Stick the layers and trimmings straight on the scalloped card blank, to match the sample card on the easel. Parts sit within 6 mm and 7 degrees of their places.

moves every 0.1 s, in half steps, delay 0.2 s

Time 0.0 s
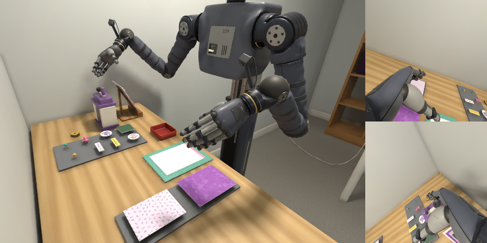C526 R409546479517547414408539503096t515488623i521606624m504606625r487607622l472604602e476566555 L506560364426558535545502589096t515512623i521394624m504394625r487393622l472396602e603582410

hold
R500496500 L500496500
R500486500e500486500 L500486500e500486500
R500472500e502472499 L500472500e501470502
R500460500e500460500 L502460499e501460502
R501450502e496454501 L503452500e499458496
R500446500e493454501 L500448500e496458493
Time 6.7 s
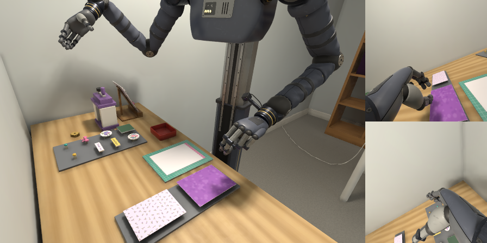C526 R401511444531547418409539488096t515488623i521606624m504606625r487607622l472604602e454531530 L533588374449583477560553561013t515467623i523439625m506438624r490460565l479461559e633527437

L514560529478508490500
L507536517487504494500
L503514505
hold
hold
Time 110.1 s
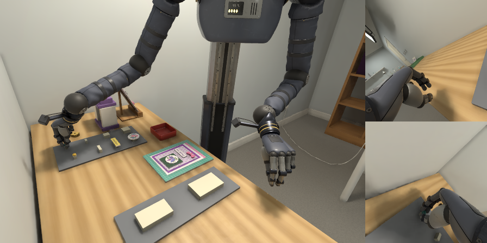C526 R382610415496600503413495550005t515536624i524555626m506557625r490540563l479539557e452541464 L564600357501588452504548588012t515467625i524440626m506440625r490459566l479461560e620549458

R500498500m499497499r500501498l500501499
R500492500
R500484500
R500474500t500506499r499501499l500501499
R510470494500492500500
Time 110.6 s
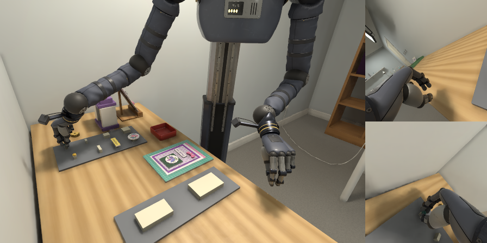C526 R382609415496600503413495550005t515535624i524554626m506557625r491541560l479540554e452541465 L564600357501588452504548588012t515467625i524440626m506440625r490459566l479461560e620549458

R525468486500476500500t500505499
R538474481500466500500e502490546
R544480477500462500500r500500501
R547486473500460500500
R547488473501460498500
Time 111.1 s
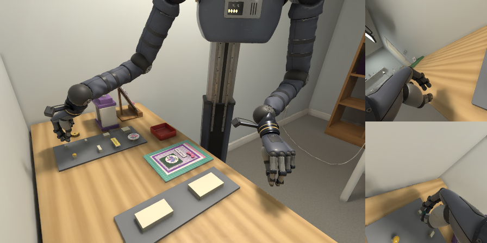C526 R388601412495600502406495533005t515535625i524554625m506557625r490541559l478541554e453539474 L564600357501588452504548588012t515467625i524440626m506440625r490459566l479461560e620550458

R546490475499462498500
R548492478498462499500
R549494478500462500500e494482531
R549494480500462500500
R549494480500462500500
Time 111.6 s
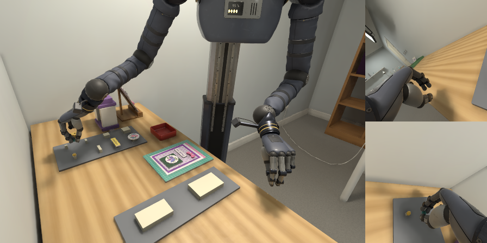C526 R400598405495600500400495498005t515535625i524554625m506557625r490541560l478541554e453535482 L564600357501588452504548588012t515467625i524440626m506440625r490459566l479461560e620550458

R550494483500462500500
R552494483498462499500
R554496486499462498500
R551496487501462498500e480474519
R551498489500462500500e477472516
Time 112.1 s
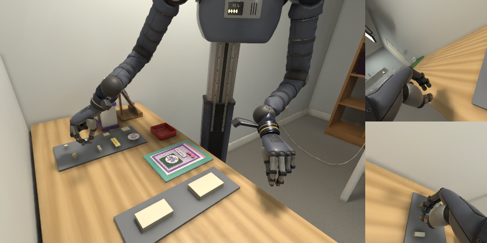C526 R414597400495600498407495463005t515535625i524554625m506557625r490541560l478541554e451530489 L564600357501588452504548588012t515467625i524440626m506440625r490459566l479461560e620550458

R552498491500462500500
R554498492500462500500
R554498494501462498500
R553500496501462498500
R552500498498462499500
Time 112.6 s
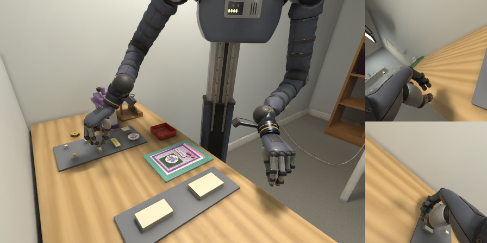C526 R428596397496600497426495433005t515535625i524554625m506557625r490541560l478541554e445524493 L564600357501588452504548588012t515467625i524440626m506440625r490459566l479461560e620549458

R554500498498462499500
R554500500500462500500
R553500502500460500500e465470492
R555502505501460498500t499505498i500498499l500499501
R554502506501462498500
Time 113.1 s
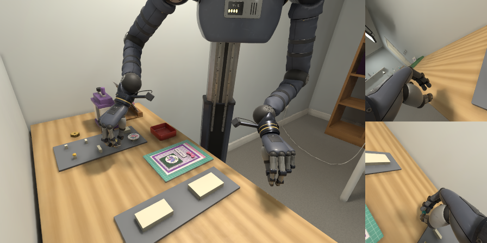C526 R443596396497600496455495411005t515535625i524554625m506557625r490541560l478541554e439517493 L564600357501588452504548588012t515467625i524440626m506440625r490459566l479461560e620549458

R552502508500462500500
R551502510500462500500
R553502510500462500500l501501499
R553502512501462498500r500501499
R550504514501462498500
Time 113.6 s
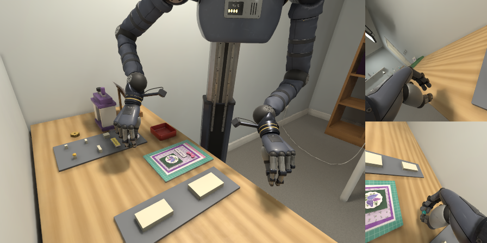C526 R458597398499600496489495401005t514535624i524554625m506557625r490541560l478540555e432512490 L564600357501588452504548588012t515467625i524440626m506440625r490459566l479461560e620549458

R550504516500462500500t500506499
R551504518500462500500
R551504520501462498500
R551506520501462498500
R549508519500462500500
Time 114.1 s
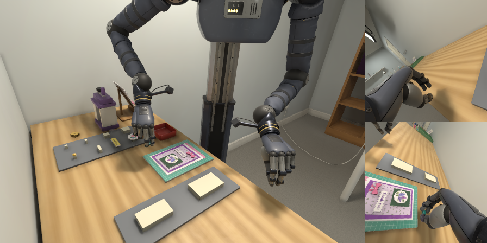C526 R472598403501600496525495403005t514536624i524554625m506557625r490542559l479541554e425507482 L564600357501588452504548588012t515467625i524440626m506440625r490459566l479461560e620549458

R548508523500462500500
R547508525500462500500
R547508525501462498500t501505498i499497499
R545510525502462499500t501502499m500499500
R545512527502462501500t500499501i500499501m501499501r500498507l500498506
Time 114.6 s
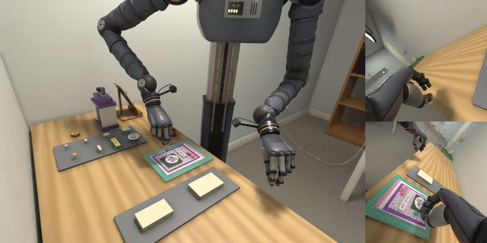C526 R485600409502600496557495418000t515541623i524552625m506554624r490542559l479541554e420506472 L564600357501588452504548588012t515467625i524440626m506440625r490459566l479461560e620549458

R542514528500462500500t500500502i501499501m501497501
R542518528501462498500
R538524527501462498500i500499500m499500500
R528520518500470500500t501505498i499497499m499497499r500500499l501500499
R512510508t501506498i499496499r500500497l501500497
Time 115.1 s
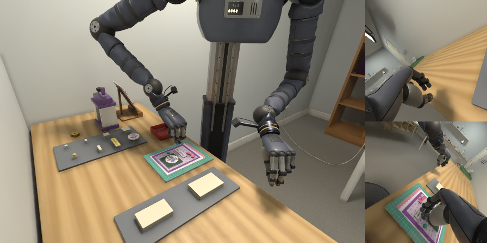C526 R497604416503600497582496443000t515540625i524551626m507552625r490540566l478539559e419509458 L564600357501588452504548588012t515467625i524440626m506440625r490459566l479461560e620549458

R503502503
Rt500503499i499498499r500500497l500500497
R500500500500500500500
Rt500499500i500505501m500497497l500501499
Rt500483503i501520504m499490486
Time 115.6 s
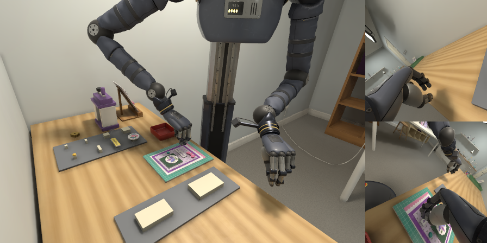C526 R499606418504600498587496452000t515541624i524550625m506551625r490540562l479539556e419510455 L564600357501588452504548588012t515467625i524440626m506440625r490459566l479461560e620549458

Rt500471503i499537503m499487467r500500502l501500501
Rt498461500i495542499m499494459l500500502
Rt501467498i491534495m501502469r500500502
Rt501476496i493520495r500500502l500500502
Rt501485497m501502496r500500502
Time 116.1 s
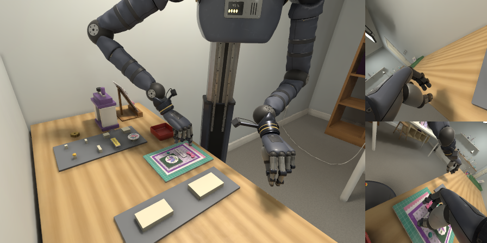C526 R499606417504600498587496452043t514508627i521592628m505539585r490540563l479540557e419510455 L564600357501588452504548588012t515467625i524440626m506440625r490459566l479461560e620549458

Rm501502497l500500502
R500498500500498500500t500504500i499497501
R499482498500488500500t500512501i499489501l500500501
R493464494499476502500t500513500i500488501
R483460485501470502500t500511496i500488497
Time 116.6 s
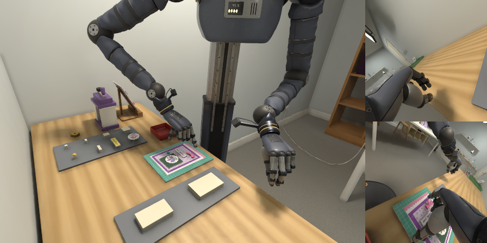C526 R499606418504600498588496453066t515492624i515603625m506543575r490540566l478539559e418508453 L564600357501588452504548588012t515467625i524440626m506440625r490459566l479461560e620549458

R474466481501468502500t500511490i500488489e482444431
R469482477501470502500t501512484i501487483e488452439
R468496479501474502500t501510486i501489486e497464441
R468510479501474502500t501512492i501490493e503474443
R472522480501474502500t500510497i501490499e509490451
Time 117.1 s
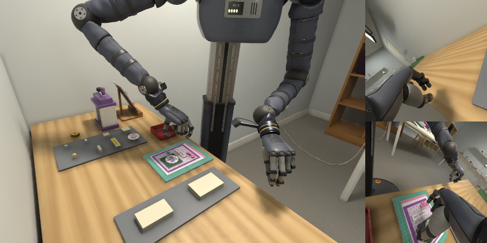C526 R493598413502600499598498478033t516513612i516579611m506543575r490540566l478539560e414495436 L564600357501588452504548588012t515467625i524440626m506440625r490459566l479461560e620549458

R478530482501472502500t501508499i501495500e512508464
R485538486502470501500t501506500i501495500
R492538492502472501500t499497500i500498499m500500499
R499522498500484500500t500502498i501492497m500500497r500501498l501500498
R500506500t500501500i500499500m500500499r500500501l501500500
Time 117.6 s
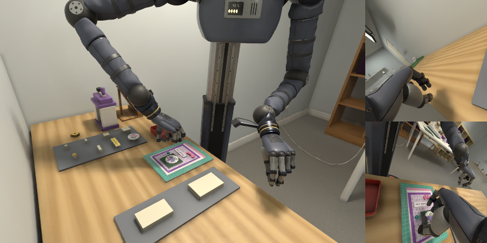C526 R487606409500600500600500503014t517526607i517568608m506543575r490540566l478539560e417498427 L564600357501588452504548588012t515467625i524440626m506440625r490459566l479461560e620550458

Rt501503500i500500501m500500501r500500501
Rt500502500i500498500m500500501r500500501
R500504500t500499500i500500501m500500501
R498514499t500500501i500501500
R496524501500498500500t500500501
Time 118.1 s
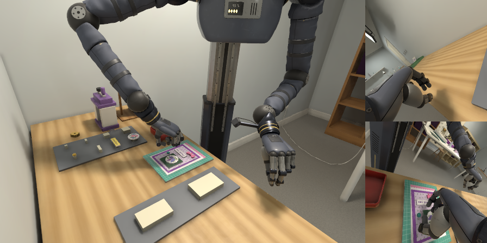C526 R487607409500600500600500508011t517528606i518564607m506543574r490540566l479539559e417499427 L564600357501588452504548588012t515467625i524440626m506440625r490459566l479461560e620550458

R496528501t500501500
R498528499
R498528499
R500524500
R500514500
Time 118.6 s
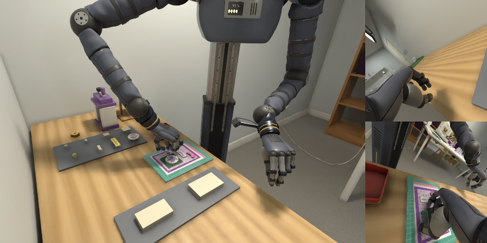C526 R486614409500600500600500509011t517528606i518566607m506543574r490540566l479539559e420504427 L564600357501588452504548588012t515467625i524440626m506440625r490459566l479461560e620550458

hold
hold
Rt500505500i500496501
hold
hold
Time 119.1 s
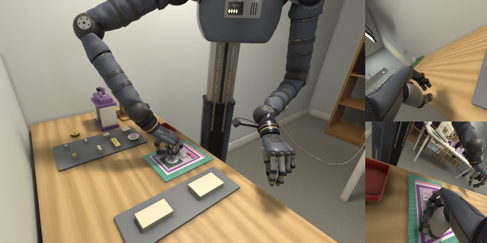C526 R486616409501600500600499509011t517528606i518565607m506543574r490540566l479539559e420505427 L564600357501588452504548588012t515467625i524440626m506440625r490459566l479461560e620550458

Ri500495500
Rt500501500
Rt501502500i501495500
Ri501494500
Rt500503500
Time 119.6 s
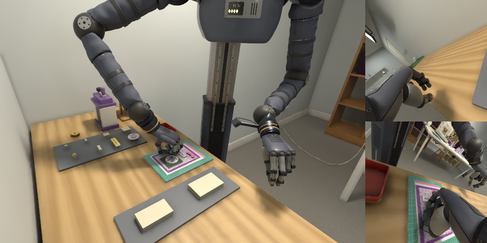C526 R486616409501600500600499509004t517533606i518562608m506543574r490540566l479539559e420505427 L564600357501588452504548588012t515467625i524440626m506440625r490459566l479461560e620550458

Ri501495500
Rt500500499i500498499
Rt500503497i500496497m500500497r500500498l500500498
Ri501496497r500500497
Rt501506497i501494498m500500497l500500497
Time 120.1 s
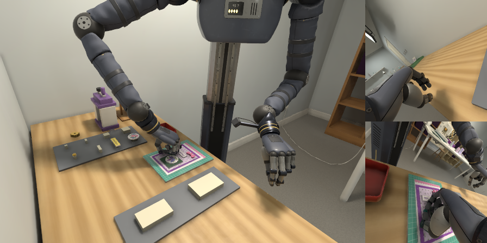C526 R486616409500600500600500509001t518534607i519558608m506543574r490540566l479539559e420505427 L564600357501588452504548588012t515467625i524440626m506440625r490459566l479461560e620550458

Rt501507497m500500497r500500497
Ri501493498m500500497r500500497l500500498
Rt501508496i501492497m500500497r500500497l500500498
hold
Rt501510495i502491496m500500497r500501497l501501498
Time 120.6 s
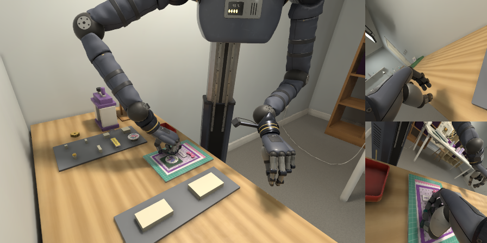C526 R486616409500600500600500509001t518534606i519557608m507543569r490540561l479540556e420505427 L564600357501588452504548588012t515467625i524440626m506440625r490459566l479461560e620550458

R498500499
R498494499m500500497l500501498
R498488501i501491495m500501498r499501498l500501498
R500482500t501507497i501493496m500501498
R500480500t500505498i500496498l500501499
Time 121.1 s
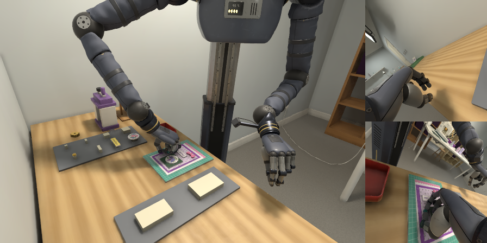C526 R486615409500600500600500509001t518534606i519557608m507544564r490541558l479541552e420504427 L564600357501588452504548588012t515467625i524440626m506440625r490459566l479461560e620550458

R500480500m500501499r500502499
R500474500
R502464501502504501500t501505498r500501500e488470497
R509454506502516501500
R516452511499526502500
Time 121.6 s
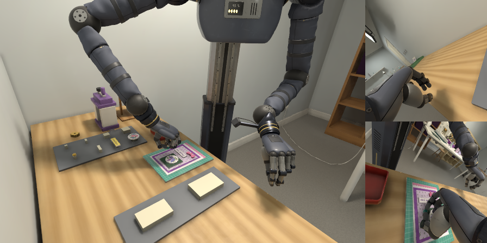C526 R486608409500600500600500508002t517534607i518557608m507545563r490543556l478542551e417499427 L564600357501588452504548588012t515467625i524440626m506440625r490459566l479461560e620550458

R526466518500526500500e489484518
R534482522501524498500e494508531
R534494526500524500500e498526545
R535510524500526500500
R535526524500530500500
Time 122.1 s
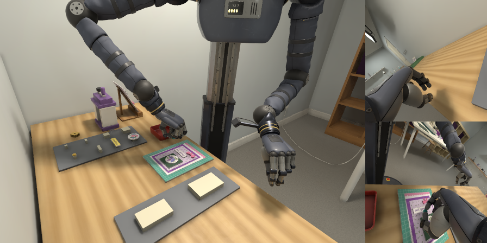C526 R493600413500600500599500485002t518534607i518557608m507545563r490543556l478542551e415497433 L564600357501588452504548588012t515467625i524440626m506440625r490459566l479461560e620549458

R530542519500532500500
R521550514499532502500i501495497
R511538507499522502500
R503518503498510499500t501506497
Rt501505497i501496497
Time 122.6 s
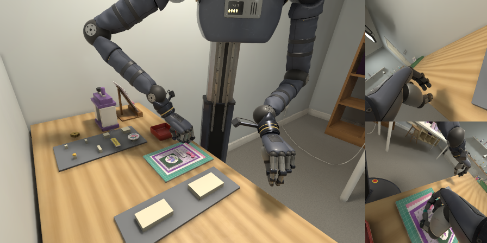C526 R500610418499600501592501460002t518534607i518557608m507545563r490543556l478542551e420511449 L564599357501588452504548588012t515467625i524440626m506440625r490459566l479461560e620549458

R500500500500500500500t501505498
hold
hold
R500506500
R500516500
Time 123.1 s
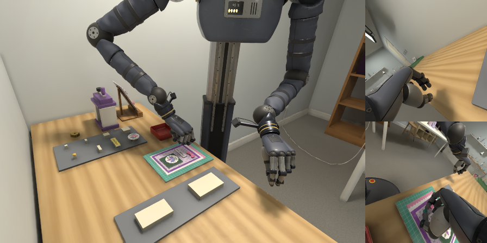C526 R500610418500600501591500459002t518534607i519557608m507545563r490543556l478542551e420512449 L564600357501588452504548588012t515467625i524440626m506440625r490459566l479461560e620549458

R500520500
R500520500
R500514500
hold
hold
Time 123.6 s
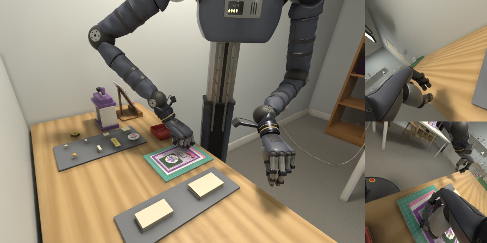C526 R500615417500600501591501459002t518534607i519557608m507545563r490543556l478542551e422514449 L564600357501588452504548588012t515467625i524440626m506440625r490459566l479461560e620549458

Rt500504498i501496498m500500501
Rt500502499i500498499
Rt500499500i500501500m500500499
Rt500498500i500502500m500500499
Rt500496501i500503500
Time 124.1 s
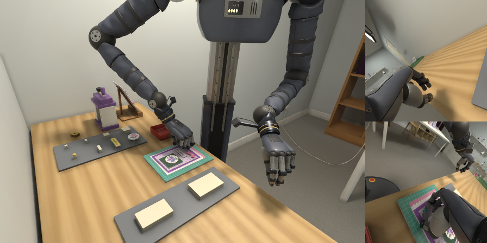C526 R500615417500600500591500459002t518534607i518557608m507545563r490543556l478542551e422514449 L564600357501588452504548588012t515467625i524440626m506440625r490459566l479461560e620549458

Rt500493501i499508500m500499504r500499502l500498502
Rt500495501m500498507r500497504l500499503
Rt499498499m500498508r500498506l501498506
Rm500500506r500499504
Rm500501504l500500503
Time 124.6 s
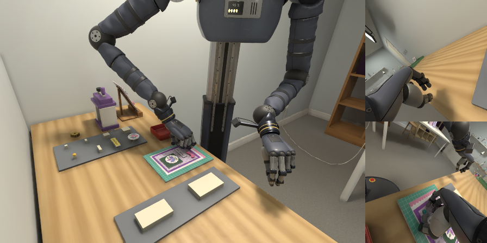C526 R500615417500600501591500459011t518528607i518566608m507543569r490540560l478540555e422514449 L564600357501588452504548588012t515467625i524440626m506440625r490459566l479461560e620549458

Rm500501503r500500502l500500502
Rr500500502
Rr500500502
Rr500500502l500499501
R502490501499500498500
R504476499497500495500
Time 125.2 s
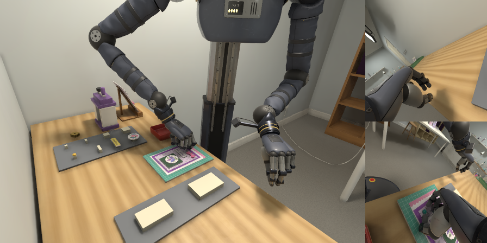C526 R500615417500600501591500459012t517528606i518566608m507544574r490540565l479539559e422514449 L564600357501588452504548588012t515467625i524440626m506440625r490459566l479461560e620549458

R511478497494500486500
R521490493490500476500
R521502493490500476500
R511512497492500483500
R504516499
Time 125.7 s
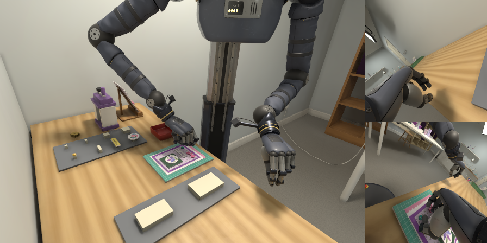C526 R504611416514599494590485460012t517528606i518566608m507544574r490540566l478539560e421514450 L564600357501588452504548588012t515467625i524440626m506440625r490459566l479461560e620549458

R502516501
R500510500
R498506499500500500500
Rt501499501
Rt501498502
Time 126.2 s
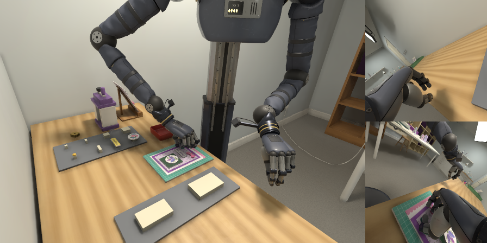C526 R504614416517598492590481460011t517529605i518566608m507544574r490540566l478539560e422515450 L564599357501588452504548588012t515467625i524440626m506440625r490459566l479461560e620549458

hold
R500506500
R500508500
R500510500t501497503
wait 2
Rt501497504
hold
Rt501496504
Rt501496504
hold
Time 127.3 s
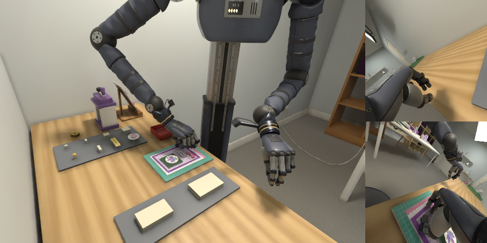C526 R504614416517598492590481460011t517528606i518566608m507544574r490540566l478539560e422515450 L564600357501588452504548588012t515467625i524440626m506440625r490459566l479461560e620549458

Rt501496504
R498504501
R498472501
R498442499
R500450500t500500499
R502480501t500502498
Rt500503498
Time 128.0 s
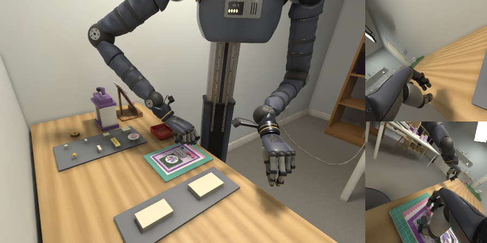C526 R504606416517598492590481460015t518525609i518566608m507544574r490540566l478539560e419510451 L564600357501588452504548588012t515467625i524440626m506440625r490459566l479461560e620549458

Rt500502498
hold
Rt500498503i499504506m499500504
Rt500487514i500516515m499502521
Rt500473517i501530516m498522542
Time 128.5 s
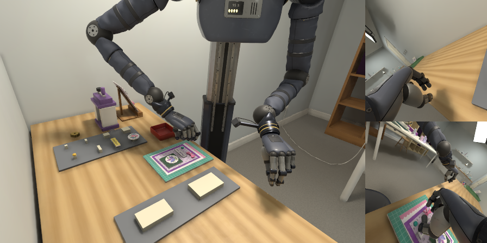C526 R504605416517598492590481460012t518528606i518566608m507544574r490540566l478539560e419510452 L564600357501588452504548588012t515467625i524440626m506440625r490459566l479461560e620549458

Rt499469512i503532508m500555544
Rt500474503i505518502m501553527
Rt498487499i505506500m502535508
Rt498494499i504503500m501517500
Rt498497499
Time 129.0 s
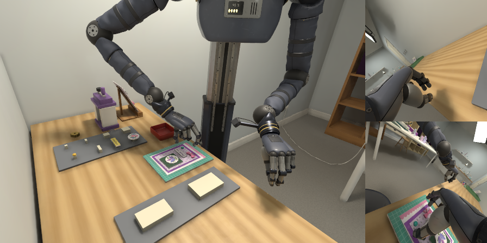C526 R504605416517598492590481460092t518492624i521603625m506595626r490540566l478539560e419510452 L564600357501588452504548588012t515467625i524440626m506440625r490459566l479461560e620549458

hold
hold
R480482482502514501500t500504501i500499500m500498499
R459468462502526501500t500515502i500490501m500490500
R443466451502534501500t499517501i500490500m500488500
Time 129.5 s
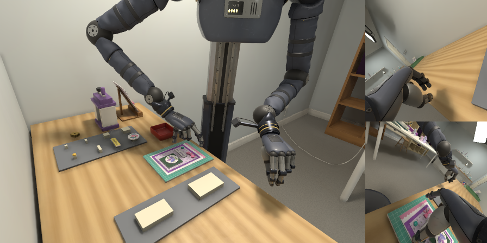C526 R504605415517598492589481459096t515488623i524604625m506606626r490540566l478539560e419509453 L564600357501588452504548588012t515467625i524440626m506440625r490459566l479461560e620549458

R435474443504538501500t499514500i500492499m500488500
R429478441504538501500t500511500i500493499m500488500
R425482442504538501500t500515500i500489500m500488500
R421486449503540503500t500516500i500488500m500488500
R417488455501540502500t500512500i500489500m500488500
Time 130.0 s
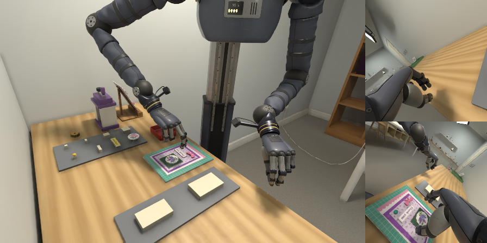C526 R487597401514599491571483432064t515509624i523589625m506588625r490540566l478539560e416502462 L564600357501588452504548588012t515467625i524440626m506440625r490459566l479461560e620549458

R415490460501538502500t500509500i500488500m500488500
R414492464503538503500t500507500i500488500m500488500
R411494469504538501500t500502500i500489500m500493500
R409494475502538501500t500503500i500494500m500495500
R407496483503540503500t500503499i500498499m500498499
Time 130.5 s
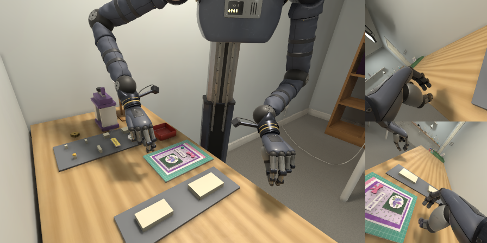C526 R464594390509599490542487410028t515527625i523569626m506569625r490540566l478539560e416500470 L564599357501588452504548588012t515467625i524440626m506440625r490459566l479461560e620549458

R407496491503540503500t501513497i499495498m500494498r500500498l501501498
R405498497503538503500t500503499i500498499m500498499r499500500l501500500
R406500503503538503500t501507498i500495499m500496499r500500498l500501499
R407504508504538501500t500494501i501504501m500502501r500500501l500500501
R405504513504538501500t500501500i500501500m500500501l501500500
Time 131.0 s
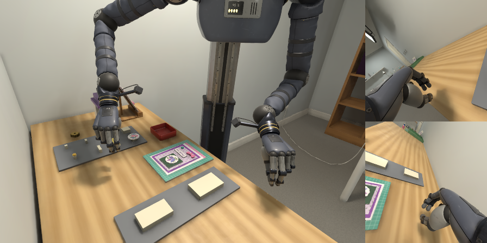C526 R438593387504600491508491401014t515534623i523562624m506564624r490540565l479539559e419500478 L564599357501588452504548588012t515467625i524440626m506440625r490459566l479461560e620549458

R407506520503538503500t499494502i500503501m500502501l500500501
R410508525503540503500r500500501
R412514532503540503500
R416518533503538503500
R427526532503534503500
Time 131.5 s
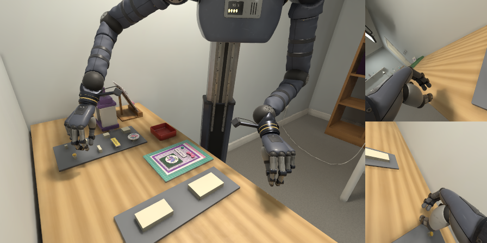C526 R413595393500600494472494404020t515530624i523565625m506565625r490540566l478539560e424504485 L564600357501588452504548588012t515467625i524440626m506440625r490459566l479461560e620549458

R441530525504528501500e520530503
R467520514502518501500e511520499
hold
hold
hold
